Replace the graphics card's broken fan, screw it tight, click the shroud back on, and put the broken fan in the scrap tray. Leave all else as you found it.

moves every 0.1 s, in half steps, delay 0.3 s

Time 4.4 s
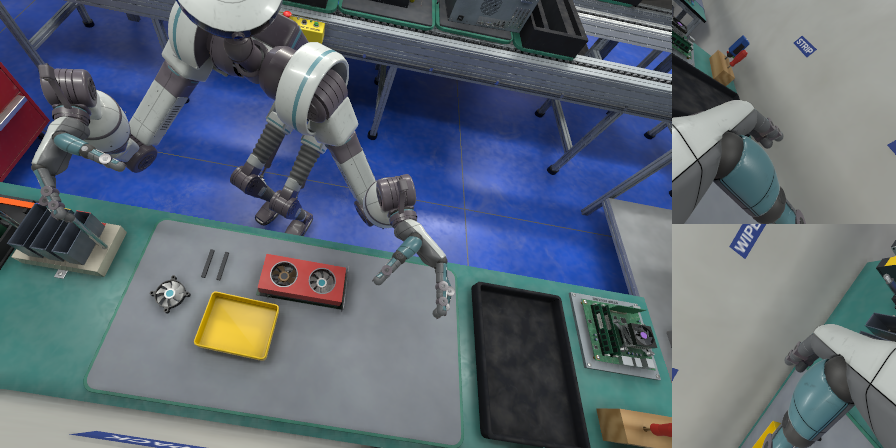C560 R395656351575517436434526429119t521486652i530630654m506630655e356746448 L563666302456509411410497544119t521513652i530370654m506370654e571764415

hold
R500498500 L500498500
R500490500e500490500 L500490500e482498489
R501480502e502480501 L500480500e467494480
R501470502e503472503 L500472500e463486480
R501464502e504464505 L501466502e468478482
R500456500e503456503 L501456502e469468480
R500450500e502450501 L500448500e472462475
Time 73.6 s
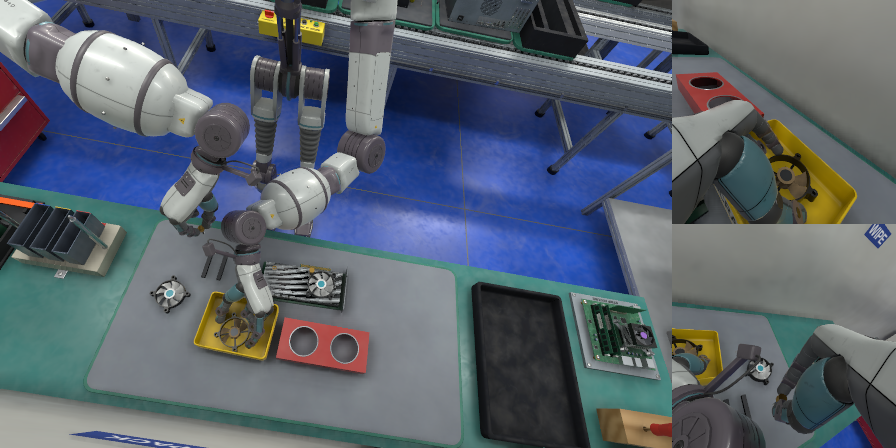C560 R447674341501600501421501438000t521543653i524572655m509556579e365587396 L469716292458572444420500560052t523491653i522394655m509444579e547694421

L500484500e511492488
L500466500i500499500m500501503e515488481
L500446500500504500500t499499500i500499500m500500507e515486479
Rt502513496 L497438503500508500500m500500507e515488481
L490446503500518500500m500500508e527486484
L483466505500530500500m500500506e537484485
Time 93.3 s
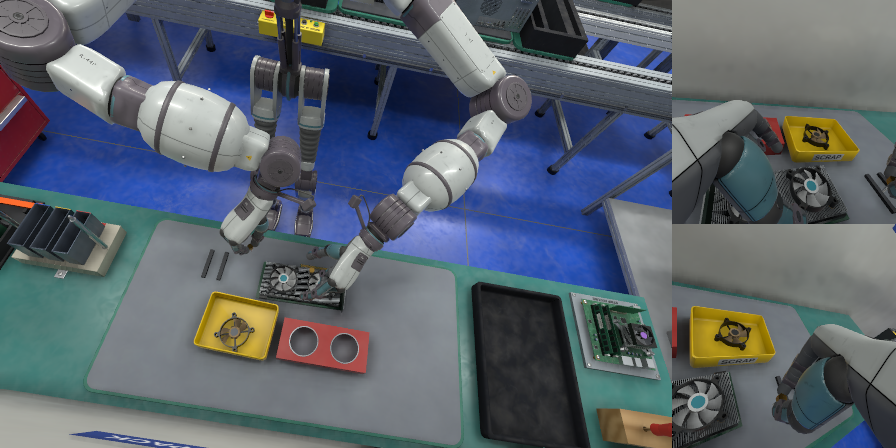C560 R476691336500600500422500438000t521543653i524572655m509556579e395600381 L517699321430571508511500599056t521495653i522389655m509447589e634639426

R526526497 L499540498
R514514498 L498522499
hold
hold
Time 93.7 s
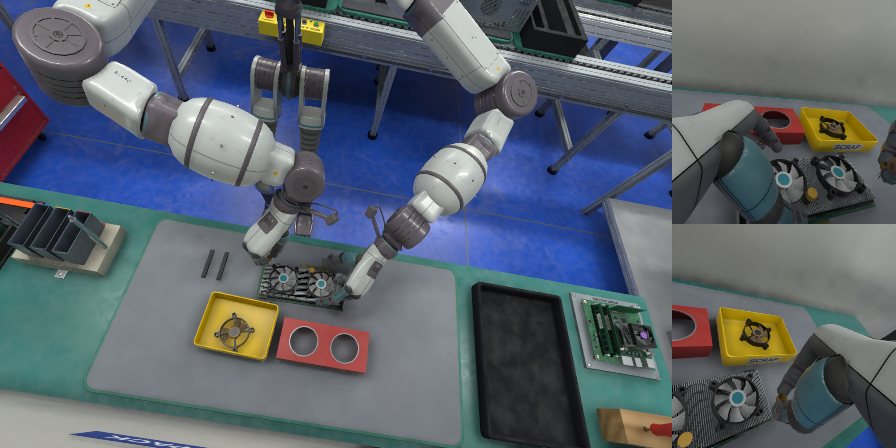C560 R486696333500600501422500438000t521543653i524572655m509556579e405605379 L522707320430571508511499599057t521495653i522389655m509445593e633641427

hold
hold
hold
hold
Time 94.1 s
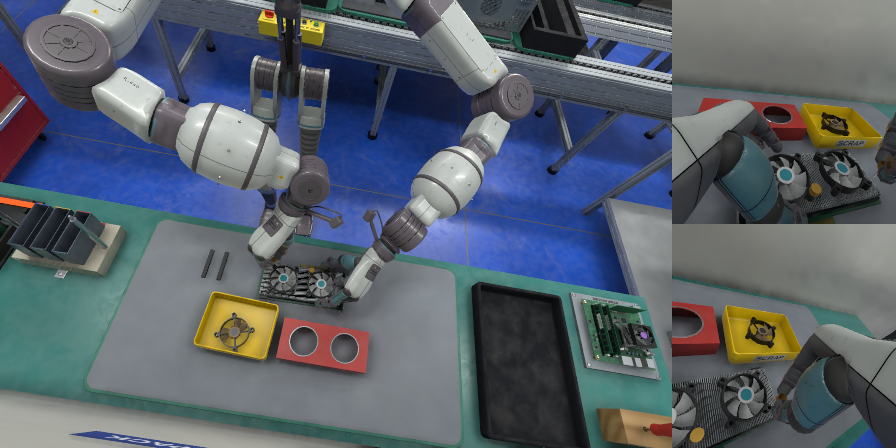C560 R487698333500600500422500438000t521543653i524572655m509556579e406605379 L522709320430571508511500599057t521495653i522389655m509446593e632642427

R502502499
R504506501
R504508501
R504508501t502514495i502489496
R504508501
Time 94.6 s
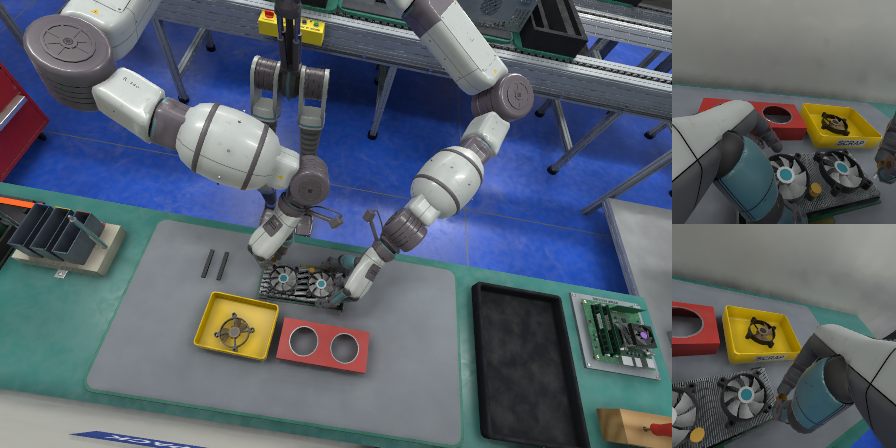C560 R488698333500600500422500438000t521543653i524572655m509556579e406606379 L522709320430571508511499599057t521495653i522389655m509446593e632642427

R505508503
R500508500
R496506499
R493506498
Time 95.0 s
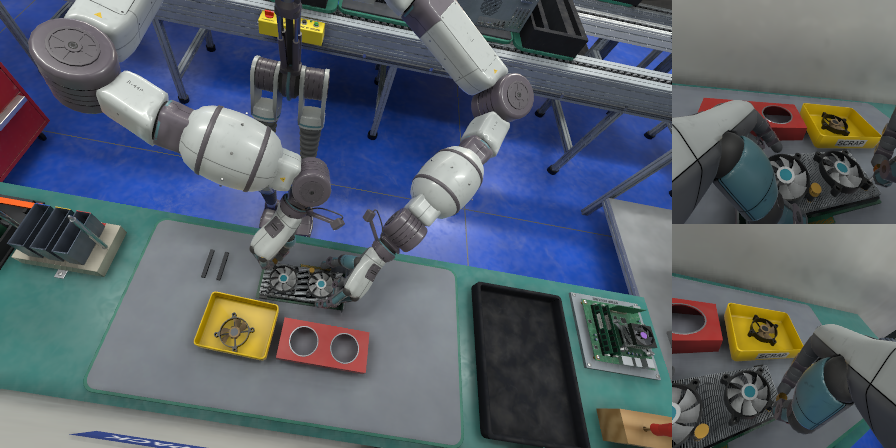C560 R489700333500600500422500438000t522545652i524573655m509556579e407607379 L522709320430571508511499599057t521495653i522389655m509446593e632642427

R494506500
R494506500
R494506500
R498506499
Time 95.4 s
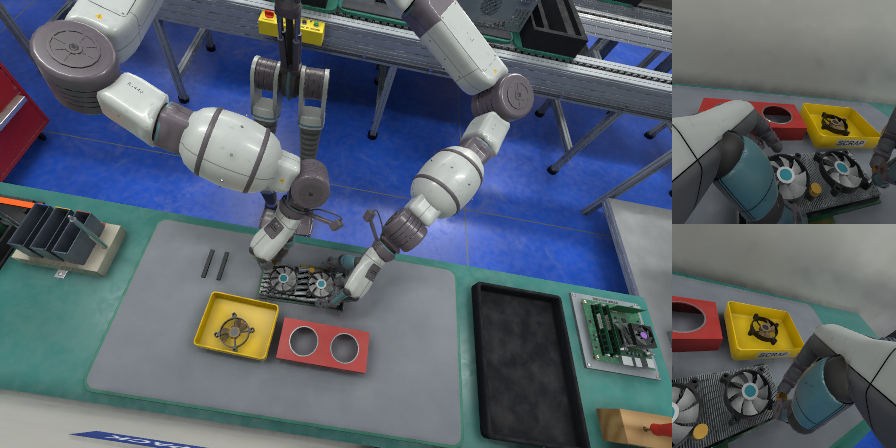C560 R488701333500600500422500438000t522545652i524573655m509556579e406608379 L522709320430571508511499599057t521495653i522389655m509446593e632642427

R502508499
R502506501
hold
Rt501511496i502486496
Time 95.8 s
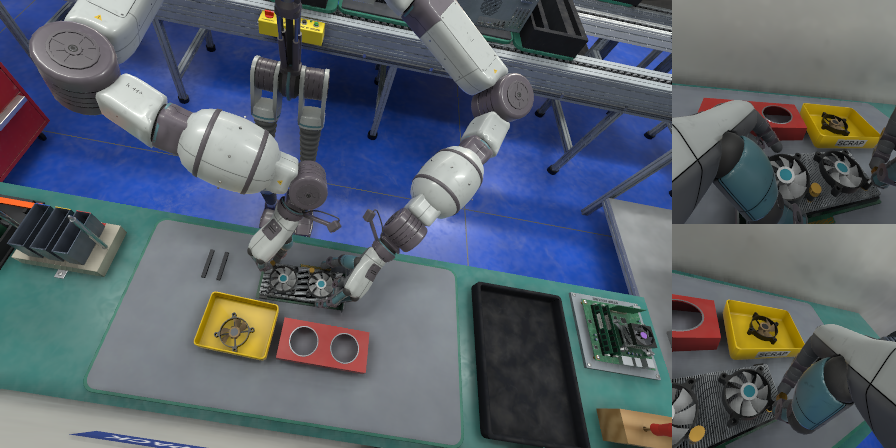C560 R487703333500600500422500438000t522545652i524573655m509556579e406608379 L522709320430571508511499599057t521495653i522389655m509446593e632642427

hold
hold
R500506500
R500512500
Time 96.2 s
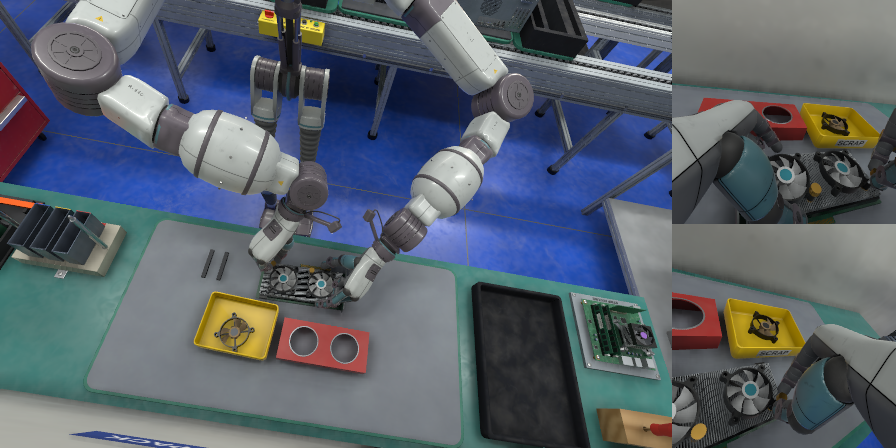C560 R487703333500600500422500438000t521544652i524572655m509556579e406609379 L522709320430571508511499599057t521495653i522389655m509446593e632642427

R500514500e506502498
R500512500
hold
hold
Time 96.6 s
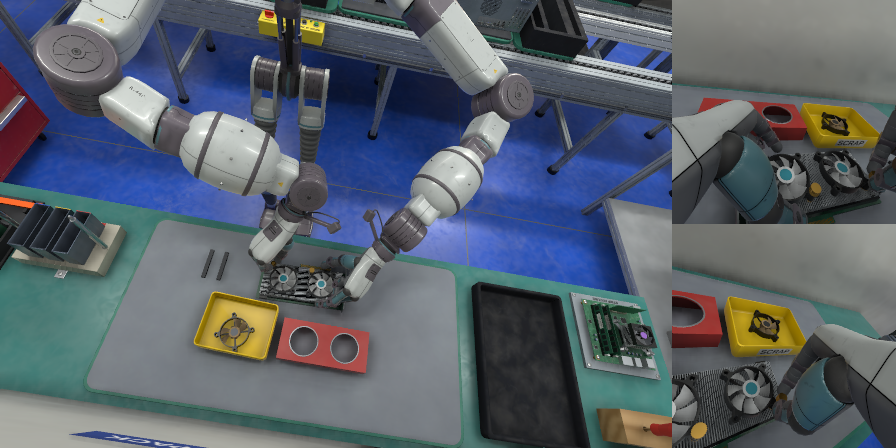C560 R487705333500600500422500438000t521544652i524572655m509556579e406609379 L522709320430571508511499599057t521495653i522389655m509446593e632642427

R500502500
hold
Rt501510497i501491497 Lt500499500i500501500
Rt500503499i500497499 Lt500496500i500505500
R500500500t500499500i500501500
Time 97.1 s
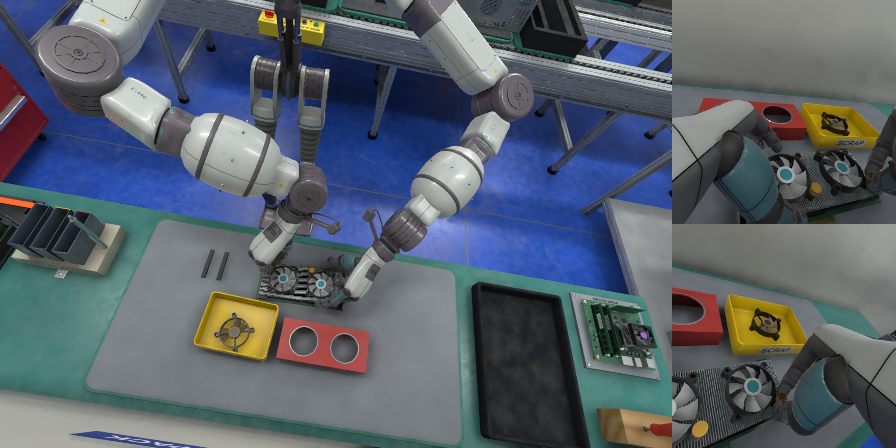C560 R487706333500600500422500438000t521543652i524572655m509556579e407609379 L522709320430571508511499599057t521495653i522390655m509446593e632642427

Lt500496500i500505500
Rt500499500i500501500 L500500500t500496500i500505500
Rt500499500 Lt500496500i500505500
Rt500497500i500503500 Lt500496500i500505500
Lt500496500i500499500
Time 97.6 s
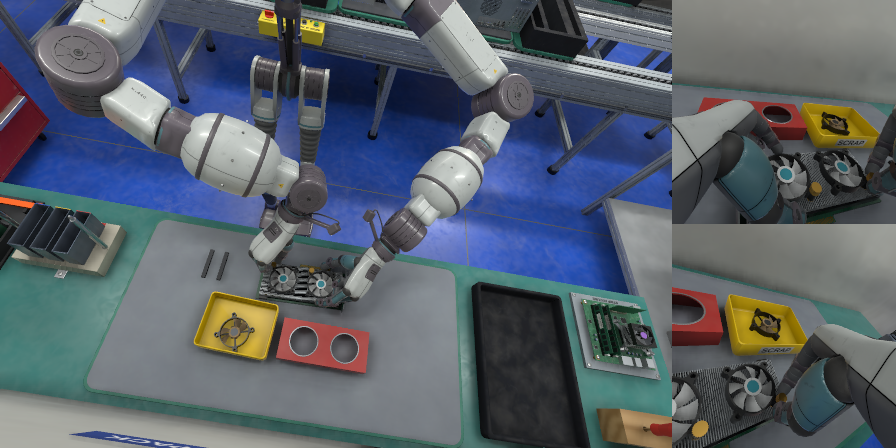C560 R487706333500600500422500438003t521542652i524574655m509556579e407610379 L522709320430571508511499599049t521490653i522396655m509446593e632642427

Lt500496500i500499500
Ri499502499m500501504 Lt500501500
Ri499501500m500498509 Lt500495500i500507500m500500499
Rm500498509 Lt501489499i501513499m500500496
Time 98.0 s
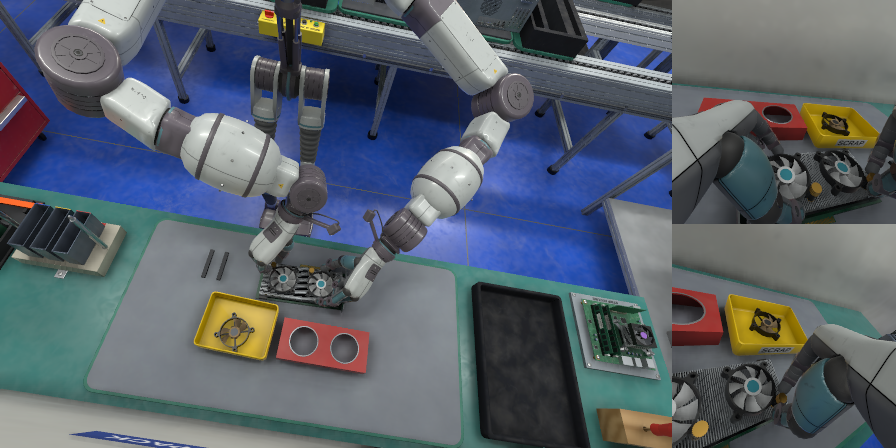C560 R487706333500600500422500438007t521539652i524576655m509556579e407610379 L522709320430571508511499599045t521486653i521396655m509446593e632642427

Rt501500501m500499504 Lt501483498i502518498
Rm500499505 Lm500500496
Lt501483498i502518498m500500496
R501498502500502500500 L500500500m500500496
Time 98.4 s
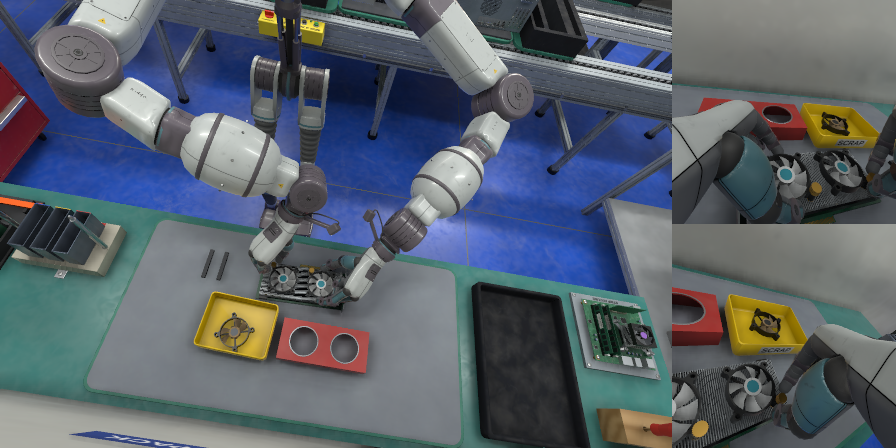C560 R487706333500600500422500438007t521539653i523578655m509554587e407610379 L522709320430571508511499599042t521485653i521399654m509446590e632642427

R504498501499502498500m499501503 L500502500m500500496
R520500498 L500508500m500500496
R529502500 L501514502
R514502521 L501522502m500500496
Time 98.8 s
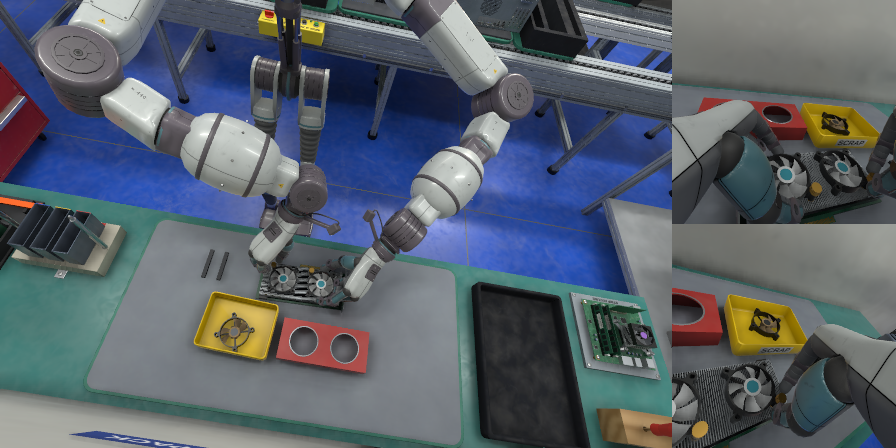C560 R488705333501600500421501438006t521539653i523577655m509554592e407610379 L522710320430571508511500599042t521485653i522399654m509445584e632642426

R484502538e478496504 L501530502
R459502518i501494498 L499536502
R453500481i501491497 L497538503501500498500m500499498
R478500448i500496499 L497540503
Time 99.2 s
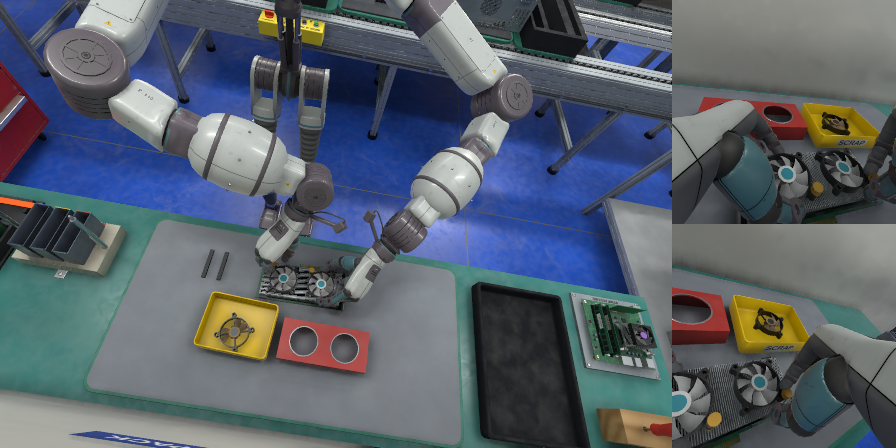C560 R490705336501600500421500438010t522539653i523585657m508555593e408610380 L523711320430571508511500599042t524486653i523401654m509445580e632643426

R514502442i499500500
R542500473e542500488
R546498509t507506499i500501500e536500489
R520498540t504505499e505500496
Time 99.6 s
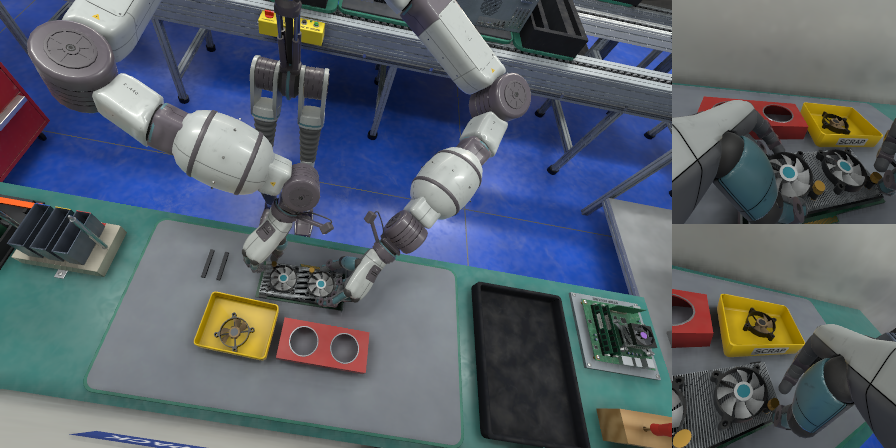C560 R485706331501600501421501438011t515534654i524576654m508555593e406610380 L523711320430571508512501599043t526485653i524400654m509444579e632643426

R487500548t501501500e474500505
R459500516i501493499e459494508
R456498477t499499500i501490498e464490506
R480498445i500497500e494490500
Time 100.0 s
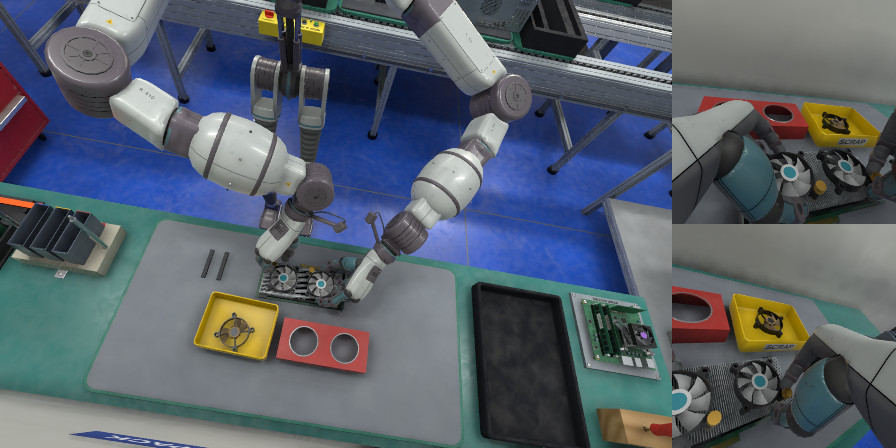C560 R489706336500600500421500438010t522539653i523585656m508555593e408610379 L523711319429570508512501599043t527486653i525401654m509444578e632643426

R514498442i499500500
R543498475i499502501
R547500511t507506500i500501500
R521502542i500501500
